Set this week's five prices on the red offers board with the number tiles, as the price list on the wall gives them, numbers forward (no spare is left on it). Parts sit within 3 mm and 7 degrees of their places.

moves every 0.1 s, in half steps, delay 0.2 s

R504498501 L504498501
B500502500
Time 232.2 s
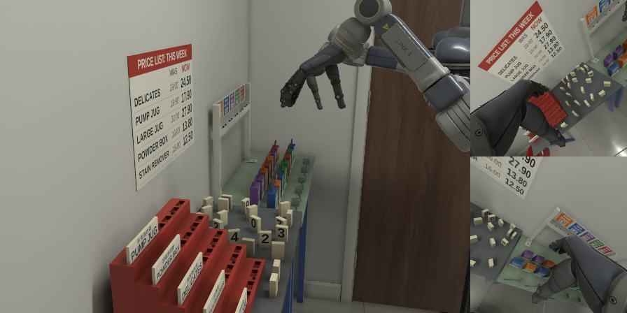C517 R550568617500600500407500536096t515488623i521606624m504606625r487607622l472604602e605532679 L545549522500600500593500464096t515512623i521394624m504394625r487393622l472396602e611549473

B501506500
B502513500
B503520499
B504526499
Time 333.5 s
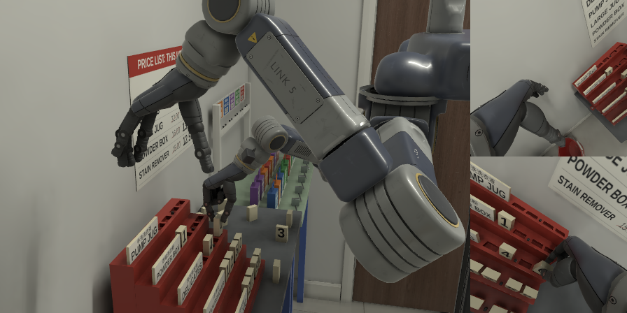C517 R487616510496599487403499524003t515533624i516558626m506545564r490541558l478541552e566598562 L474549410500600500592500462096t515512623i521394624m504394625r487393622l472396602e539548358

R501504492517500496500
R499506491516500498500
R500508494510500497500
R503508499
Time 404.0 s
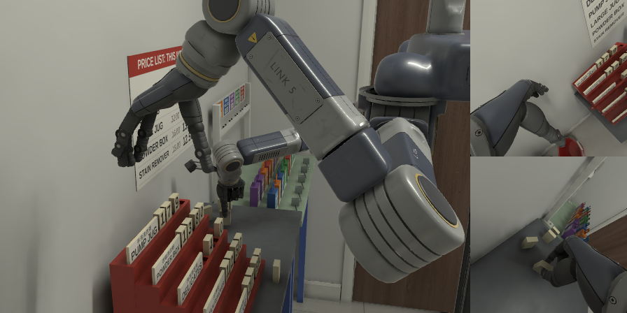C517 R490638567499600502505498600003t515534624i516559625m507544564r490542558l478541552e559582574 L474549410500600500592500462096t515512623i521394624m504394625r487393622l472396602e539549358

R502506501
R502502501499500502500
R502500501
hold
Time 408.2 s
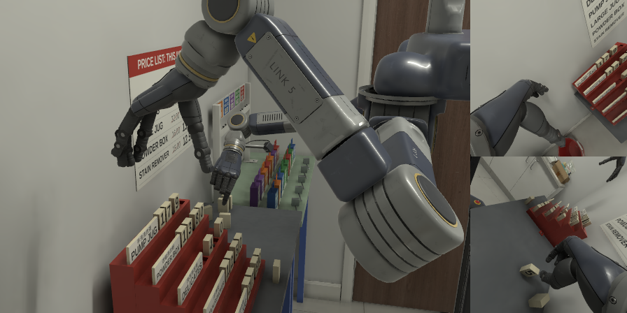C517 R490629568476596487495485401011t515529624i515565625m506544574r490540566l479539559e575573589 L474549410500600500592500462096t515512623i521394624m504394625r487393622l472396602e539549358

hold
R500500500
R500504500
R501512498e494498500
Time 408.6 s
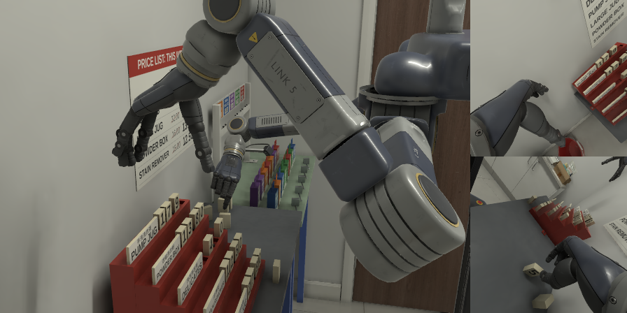C517 R490632568476596487495486401011t515529624i515565625m506544574r490540566l479539559e574574589 L474548410500600500592500462096t515512623i521394624m504394625r487393622l472396602e539549358

R501522498
R502528501
R502528501
R502522501t500504500i501496500
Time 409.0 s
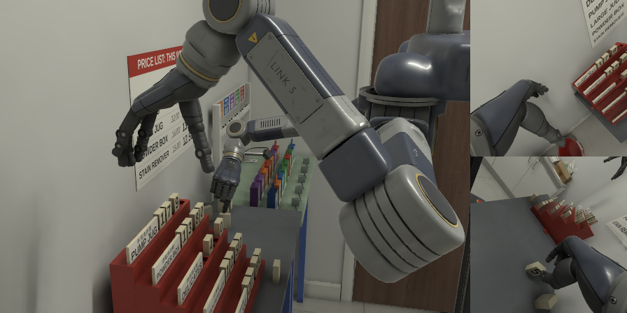C517 R490635567476596487495486401011t515529624i515565625m506544574r490540566l479539559e573574588 L474548410500600500592500462096t515512623i521394624m504394625r487393622l472396602e539549358

R503514499t500505500i501495500
R503508499
R502504501t500504500i500495500
Rt500504500i500495500
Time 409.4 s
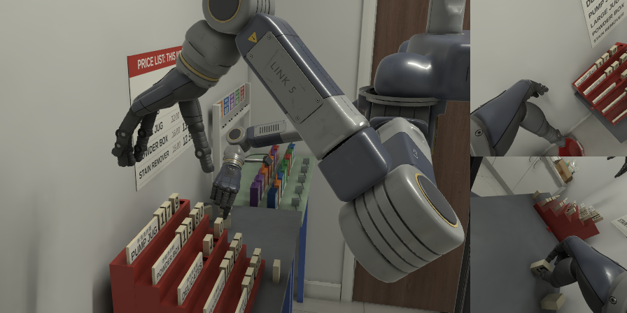C517 R490640567476596487495486401005t515533624i516561625m506544574r490540566l479539559e572577586 L474548410500600500592500462096t515512623i521394624m504394625r487393622l472396602e539549358

R503498499t500501499i500498499
R503494497502502501500t500505498i501494498m500500498r500500499l500500499
R502484486502512501500t500507497i501494497m500500497r500500497l500500497
R501470470501524498500t501508498i501494498
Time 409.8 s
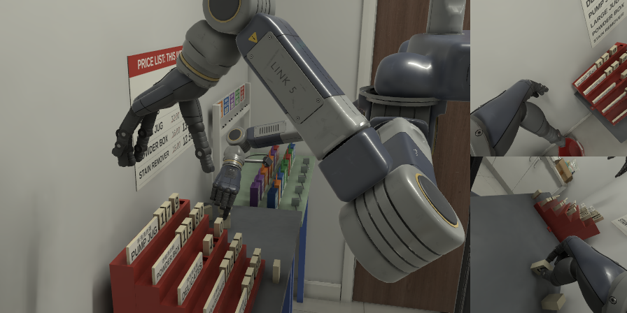C517 R490640567476596488495486401004t515533625i516560626m506544574r490540566l479539559e572577586 L474548410500600500592500462096t515512623i521394624m504394625r487393622l472396602e539549358

R499452450500540496500i501494498m500500497r500500497e549492522
R497440432500552496500m500500497r500500497l501501498e552484525
R499438426499556497500m500500497l501501498e540464529
R500446431499550497500m500500497r500500497l501501498
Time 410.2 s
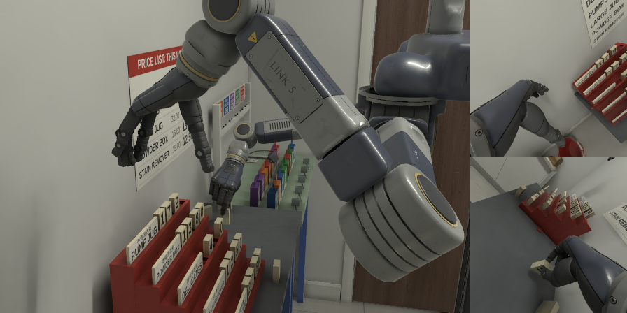C517 R489632559476597494472487405002t515535624i516559625m506544570r490540562l479539556e580576590 L474548410500600500592500461096t515512623i521394624m504394625r487393622l472396602e539549358

R497454438499544497500m500500497r500501497l500500498
R496456440497542497500
R497456438497540497500m500500497l500501498e472454506
R499458437496542499500e469480496
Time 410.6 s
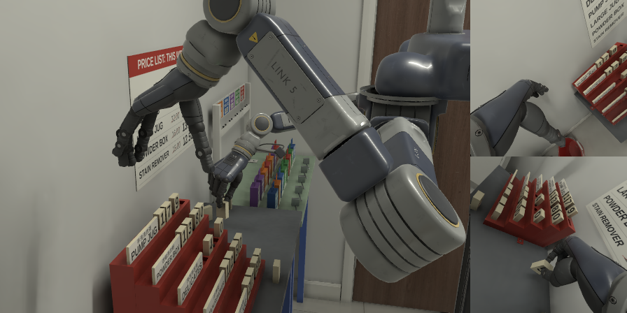C517 R488620543478597504436489424002t515535624i516559625m507544566r490541559l479540553e584564596 L474548410500600500592500462096t515512623i521394624m504394625r487393622l472396602e539549358

R498458436496544499500r500501499e464522481
R495456438496546499500e455554467
R494456439498548499500e443560453
R492460430499556497500e416560430
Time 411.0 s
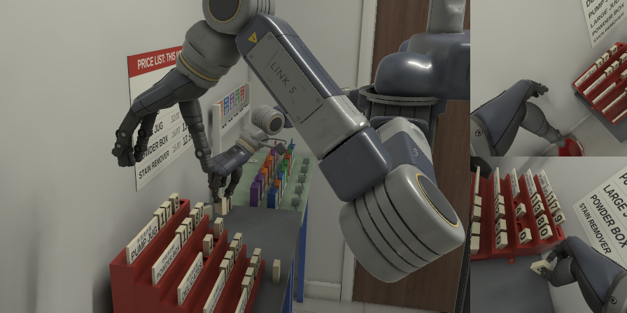C517 R488612531481598508418489445002t515535624i516559625m507544564r490542558l479541552e579563595 L474548410500600500592500462096t515512623i521394624m504394625r487393622l472396602e539549358

R491468410497570497500e385540406
R491478399494576498500e371512388
R491488410496570500500e389498384
R495506431498556499500e425500403
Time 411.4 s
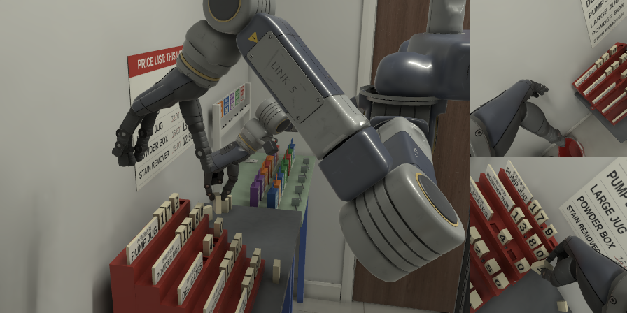C517 R486604513488599512401490488002t515535624i516559625m507544564r490542557l479541552e561575580 L474548410500600500592500462096t515512623i521394624m504394625r487393622l472396602e539549358

R500534461498532499500e466510439
R503550486500514500500
R504546500
R502532501
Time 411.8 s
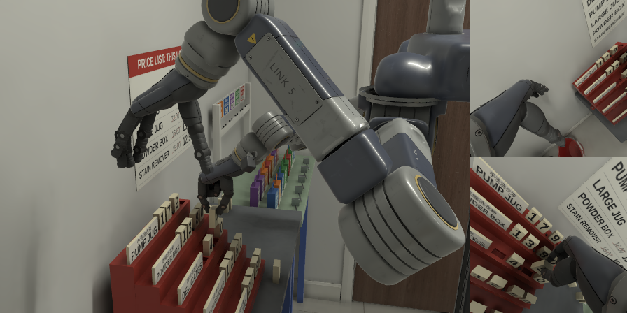C517 R485610500494599514403491523002t515535624i516559625m507544564r490542557l479541552e544577559 L474549410500600500592500462096t515512623i521394624m504394625r487393622l472396602e539549358

R502516501
hold
hold
hold
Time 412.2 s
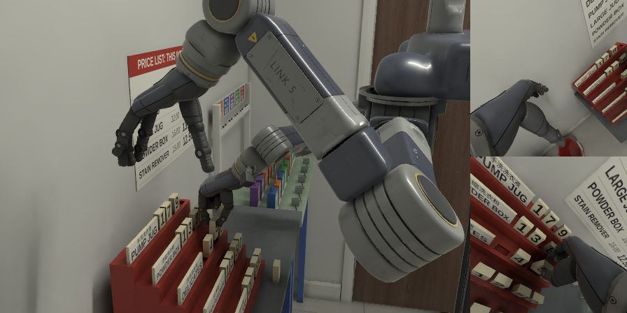C517 R485614500494599514403490523002t515535624i516559625m507544564r490542557l479541552e545579559 L474548410500600500592500461096t515512623i521394624m504394625r487393622l472396602e539549358

hold
R502500501498500499500
R502504501
R503508499496502499500
R503510499
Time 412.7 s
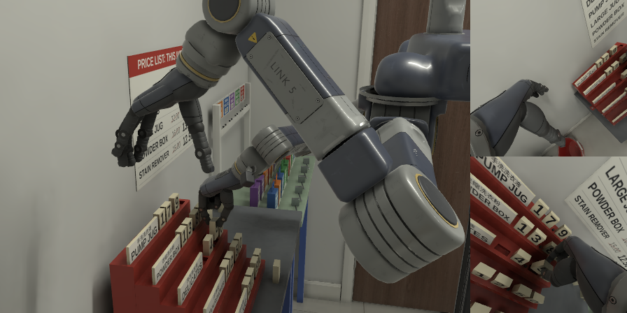C517 R485614500494599513403491523002t515535624i516559625m507544564r490542557l479541552e546580559 L474549410500600500592500462096t515512623i521394624m504394625r487393622l472396602e539549358

R502508501
R502504505
R504502506503500499500
R503504499510500497500
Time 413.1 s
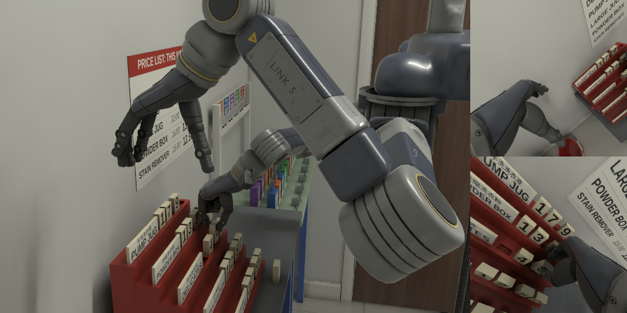C517 R485617500495599512403492524002t515535624i516559625m507544564r490542557l479541552e546581559 L474549410500600500592500462096t515512623i521394624m504394625r487393622l472396602e539549358

R499506491517500496500
R499506491516500498500
R502508494512500498500
R503508499
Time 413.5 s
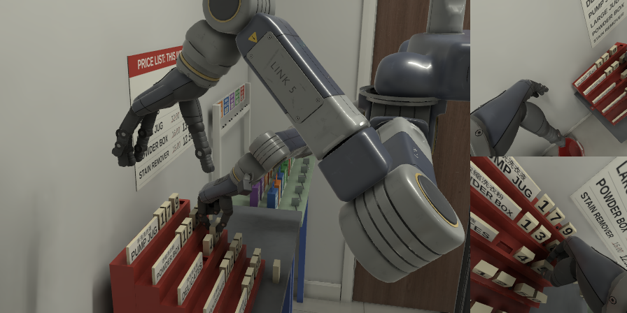C517 R485618499497598520403492523002t515535624i516559625m507544564r490542557l479541552e543579554 L474548410500600500592500461096t515512623i521394624m504394625r487393622l472396602e539549358

hold
hold
hold
hold
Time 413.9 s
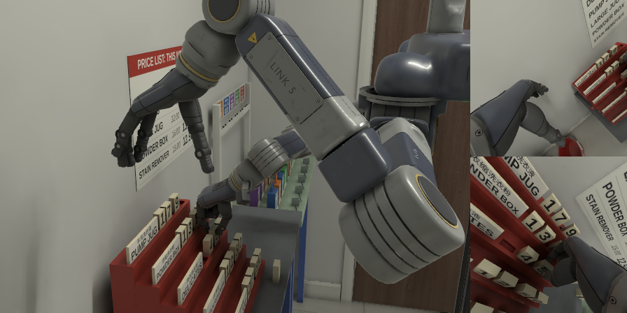C517 R485619499497597524403492523002t515535624i516559625m507544564r490542557l479541552e543579553 L474549410500600500592500462096t515512623i521394624m504394625r487393622l472396602e539549358

R502502501t500504499i500496499
Rt500501500i500499500
Rt500499500i500501500
R502500501t500498500i500502500
R502498501t501497500i500504500
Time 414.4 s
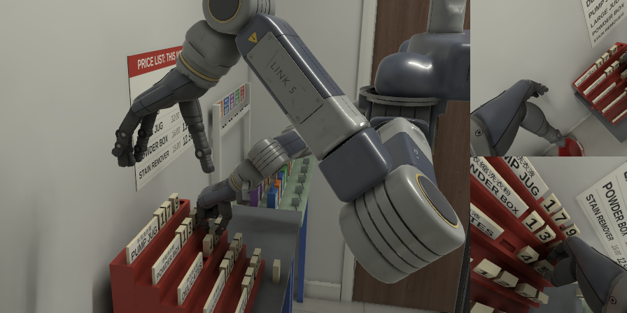C517 R485619499497597524403492523004t515534624i516560625m507544564r490542557l479541552e543579553 L474548410500600500592500462096t515512623i521394624m504394625r487393622l472396602e539549358

R502494501i500503500
R504482501t501497500m500500501r500500501l500500501e493486501
R504468500t500498500m500499505r500499504
R504446501i499501500m500500504l501497503
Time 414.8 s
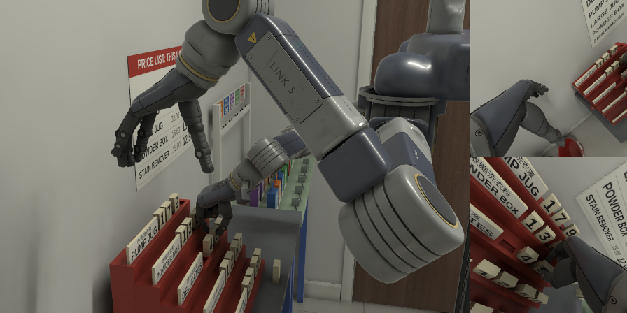C517 R485619499498597524403492523008t516531624i516563625m507544564r490542557l479541552e543579553 L474549410500600500592500462096t515512623i521394624m504394625r487393622l472396602e539549358

R503430503t499496500i499504500m500500503l501498504
R503440514t499489500i499511500m500500502r500500502l500499502
R503462529m500500502r500500502l500500502
R506482561501502498500t500493500m500500502r500500502l500500502e518490546
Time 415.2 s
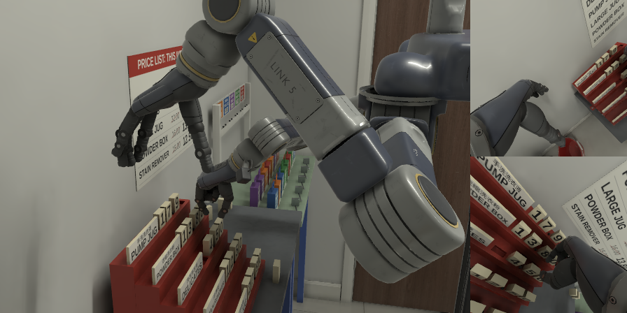C517 R485605500497597524403492523015t515526624i515568625m507544569r490541562l479539556e540573554 L474549410500600500592500462096t515512623i521394624m504394625r487393622l472396602e539549358

R507492589m499500505r500500502l501499503e536496566
R508498613499502497500r500500502l500500502e554502580
R509500627499504497500r500500502l500500502e568506583
R512500632499504497500e575506576
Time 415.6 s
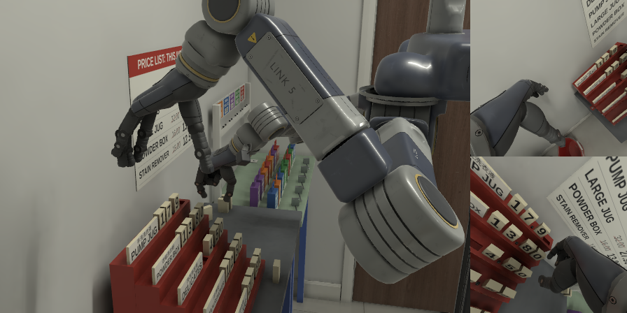C517 R486603518499597524403493524025t515519624i515575625m506543573r490541564l479539558e548573568 L474549410500600500592500461096t515512623i521394624m504394625r487393622l472396602e539549358

R510500629500504496500r500499501e576504567
R510498629e576502557
R510498629501504498500e575498550
R510498631499504497500e572494542
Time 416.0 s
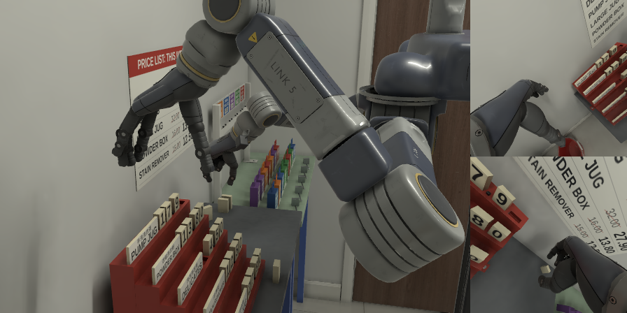C517 R487603544502597523404496527026t515519624i515575625m506543574r490540566l479539560e560573581 L474548410500600500592500462096t515512623i521394624m504394625r487393622l472396602e539549358

R509498633500504496500e565494532
R510500631499504497500e559492526
R509504629501504498500e552494521
R510518620501504498500e542500513
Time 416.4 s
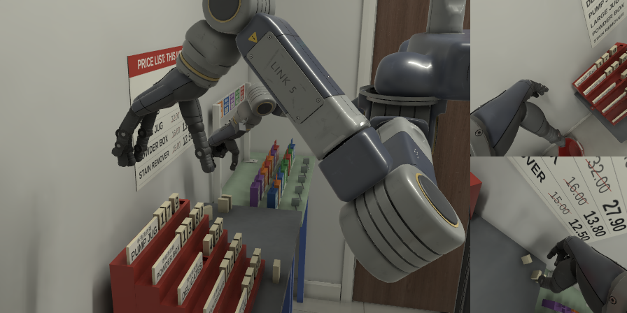C517 R489603576506597522405499530026t515519624i515575625m506543574r490540566l479539560e580572592 L474548410500600500592500462096t515512623i521394624m504394625r487393622l472396602e539549358

R509538607e535510505
R507566578e527522496
R506584550500500500500
R504590523
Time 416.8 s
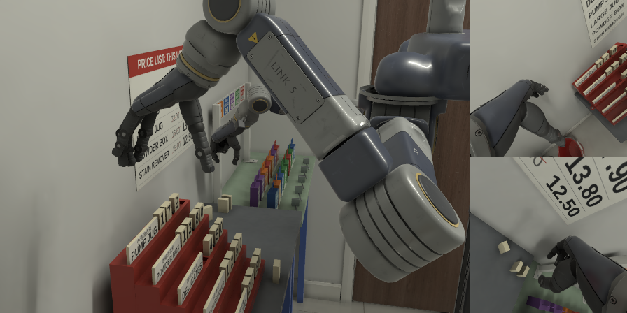C517 R490609598507597522405500532026t515519624i515575625m506543574r490540566l479539560e587573594 L474548410500600500592500462096t515512623i521394624m504394625r487393622l472396602e539549358

R502586505
R503564499
R501540498
R503520499e498504499
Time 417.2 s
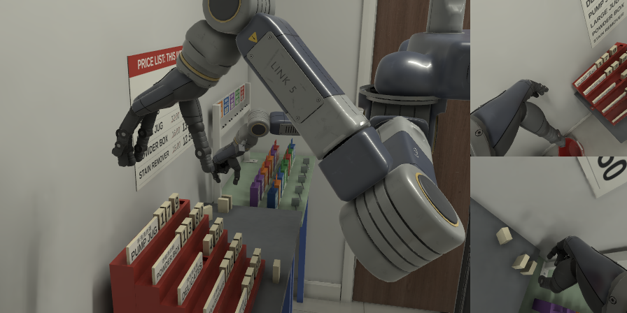C517 R490629603508597522405500532026t515519624i515575625m506543574r490540566l479539560e590581590 L474548410500600500592500462096t515512623i521394624m504394625r487393622l472396602e539549358

hold
hold
hold
hold
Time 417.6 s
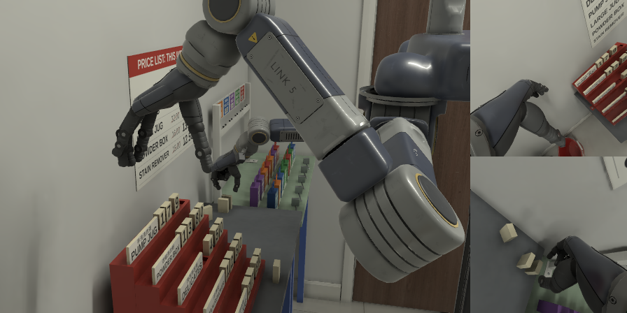C517 R490633603507597522405500532026t515519624i515575625m506543574r490540566l479539560e590583589 L474548410500600500592500462096t515512623i521394624m504394625r487393622l472396602e539549358

hold
R501504498
R501512498
R501522498
R502528501
R502528501
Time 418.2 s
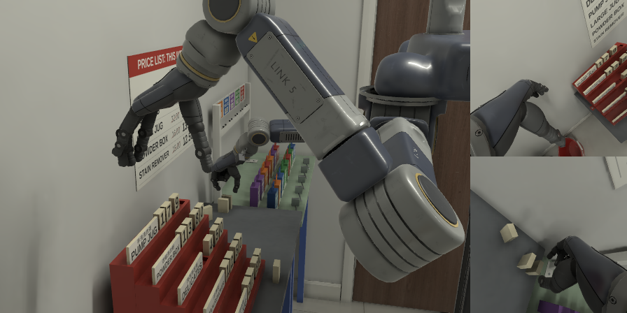C517 R490634602507597522405500532026t515519624i515575625m506543574r490540566l479539560e590583589 L474548410500600500592500462096t515512623i521394624m504394625r487393622l472396602e539549358

R503522499
R503516499
R503508499t500504500i500496500
Rt500505500i500495500
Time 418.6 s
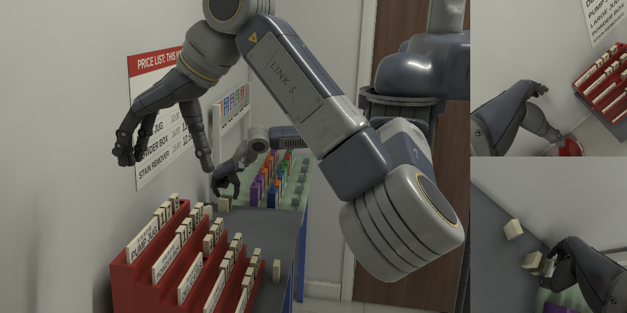C517 R490640602507597522405500532026t515519624i515575625m506543574r490540566l479539560e590586587 L474548410500600500592500462096t515512623i521394624m504394625r487393622l472396602e539549358

R502500501t500505500i500495500
Rt500504500i500495500
Rt500504500i500495500
Rt500504500i500495500
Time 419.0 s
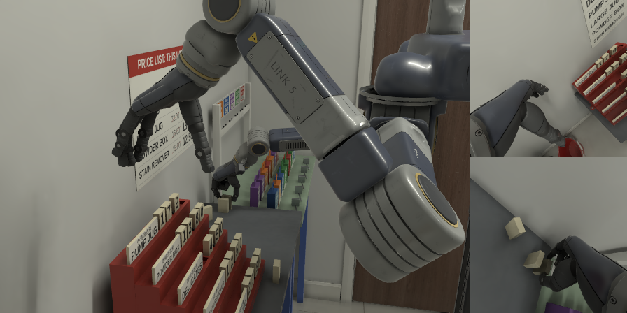C517 R490641602507597522405500532020t515523624i515572625m506543574r490540566l479539560e590586587 L474548410500600500592500462096t515512623i521394624m504394625r487393622l472396602e539549358

Rt500501500i500498500
Rt501505499i501494499m500500498r500501499l500500499
R503496499500502500500t501507498i501492498m501500497r500500497l501500497
R503486499t501509498i501491498
R505472498500508500500t500508498m500500497r500500497
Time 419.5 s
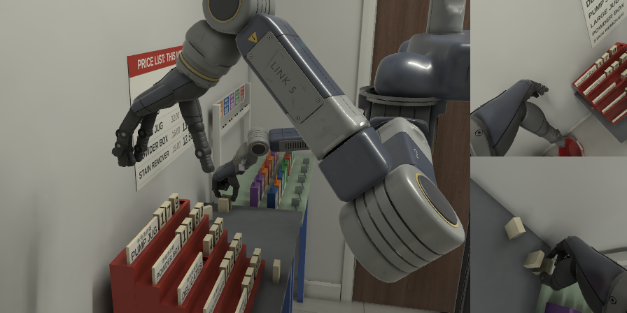C517 R490641602508597522405500532016t515526624i515569626m506543573r490540565l479539559e590586587 L474548410500600500592500462096t515512623i521394624m504394625r487393622l472396602e539549358

R515460495500528500500m500500497r500500497l500500497e490492503
R523454490500550500500m500500497e481496499
R537468483500574500500m500500497r500500497e467506487
R548486478501592498500m500500497l500501498e454514475
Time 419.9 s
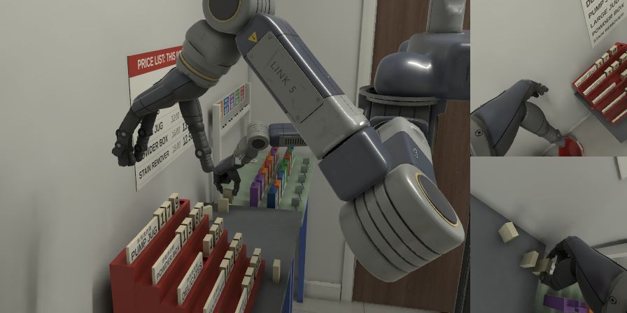C517 R493633601512597520414500551015t515526624i515568626m507543569r491540561l479539555e588585587 L474548410500600500592500462096t515512623i521394624m504394625r487393622l472396602e539549358

R548496476501596498500e445516469
R545502479501592498500m500501498r499501498e445512469
R535516484501570498500e458510475
R523528490501546498500m500501498l500501499
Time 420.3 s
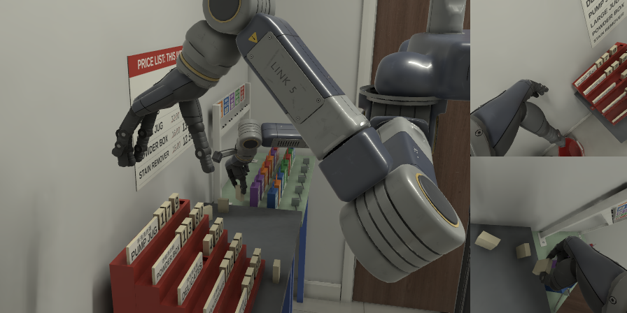C517 R502631597521597509459500591015t515526624i515568626m507543566r491540559l479540553e581588583 L474549410500600500592500462096t515512623i521394624m504394625r487393622l472396602e539549358

R514534497500524500500
R506530500r500502499
R502518501
hold
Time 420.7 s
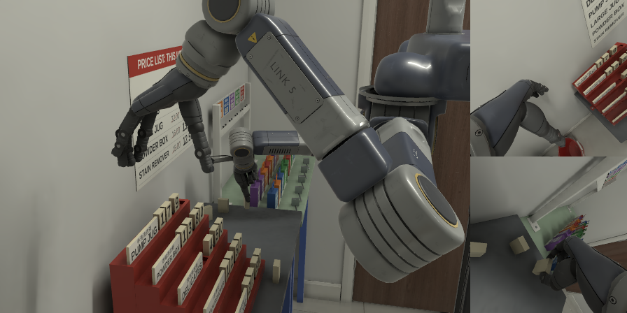C517 R506637595523597503488500599016t515526624i515568626m507545564r490541558l478541552e576591578 L474548410500600500592500462096t515512623i521394624m504394625r487393622l472396602e539549358

R503500499
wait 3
R503502499
R503506497
R503508497502500501500
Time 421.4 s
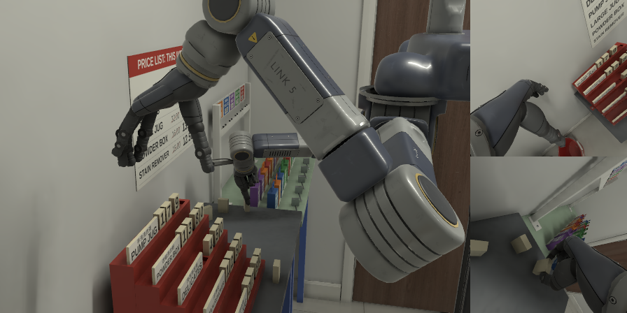C517 R506639594523597503487500599016t515526624i515568626m507545564r490543557l478541552e576592577 L474548410500600500592500462096t515512623i521394624m504394625r487393622l472396602e539549358

R503508499
R503508499
hold
hold
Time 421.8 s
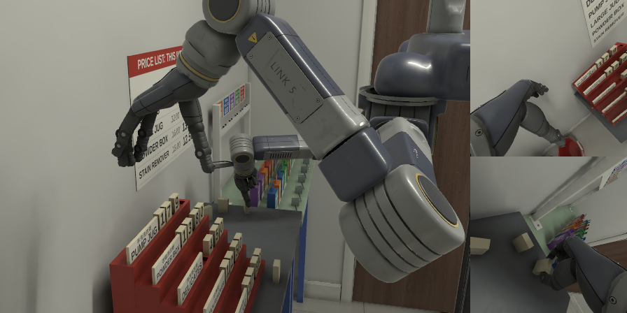C517 R506641594523597504488499599016t515526624i515568626m507545564r490543557l478541552e576593576 L474548410500600500592500462096t515512623i521394624m504394625r487393622l472396602e539549358

hold
Rt500504499i500496499
Rt500501500i500499500
Rt500499500i500502500
Rt500497500i500503500
Rt500496500i500504500
Rt500496500
Rm500499504r500498503l500500502
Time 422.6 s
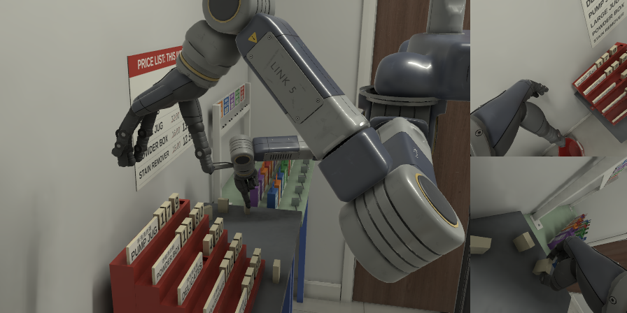C517 R506641594523597504487499599019t515523624i515571626m507545564r490543557l478541552e576593576 L474548410500600500592500462096t515512623i521394624m504394625r487393622l472396602e539549358

Ri500501500m500499507r500497504l500499503
Rm500499507r500497504
Rm500500506r500500505
R502492501l500500502
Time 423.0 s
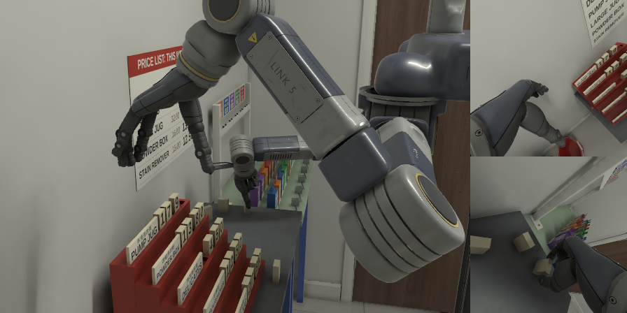C517 R506641594523597504488499599023t515520624i515573626m507543569r490540560l478540554e576593576 L474548410500600500592500462096t515512623i521394624m504394625r487393622l472396602e539549358

R502480501r500501503
R502462501499486502500m500500501r500500502
R504444500499466504500l501500502e533488526
R506448500497444507500t500505500i500494500r500500501l501499503e560490533
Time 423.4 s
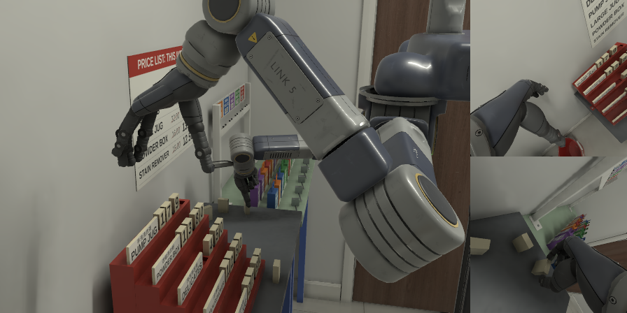C517 R506638594523597504486499599024t515520624i515574626m507543573r490540565l478540557e577592578 L474549410500600500592500462096t515512623i521394624m504394625r487393622l472396602e539549358

R506466500494422510500e589498530
R506484500491408511500i500494500e606502521
R506494502488402513500t500504500i500495500e605494517
R504498501485404509500t500504500
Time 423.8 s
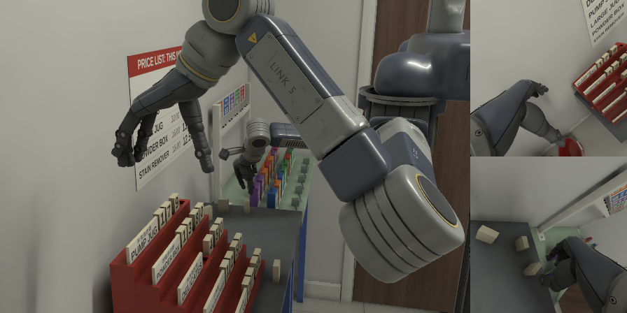C517 R506629594513599510441500581017t515524624i515569626m507543574r490540566l479539559e595591584 L474548410500600500592500461096t515512623i521394624m504394625r487393622l472396602e539549358

R503500503486412507500t500501500i500497499
R503500503487420506500t501505499i501493498m500500499r500500499l500500499
R502500505488430504500t500501500i500499500m500500501r500500501l501500500
R500500504488444502500l501500500
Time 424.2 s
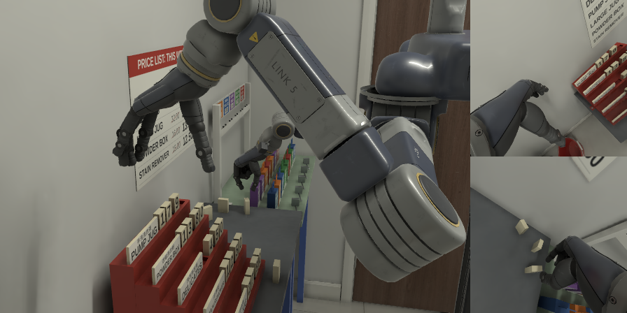C517 R507629594502600506403501523012t515527624i515565625m507543574r490540566l479539560e609586588 L474548410500600500592500462096t515512623i521394624m504394625r487393622l472396602e539549358

R499508502493466501500i499503501r500500501l500500501
R500514500497484501500
R503510499
hold
